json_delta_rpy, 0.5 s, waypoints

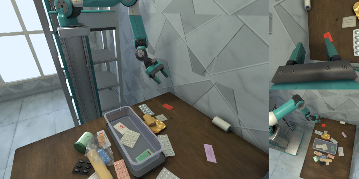R 640 281 173, 71 35 -62, 10 -91 -40, 55. Camera 1190 -208 529, -75 41 -51, 49 87 -1

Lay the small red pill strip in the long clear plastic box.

{"arm": {"position": {"x": 51.1, "y": 7.9, "z": -117.8}, "rotation": {"roll": -23.5, "pitch": -6.0, "yaw": 11.3}}}
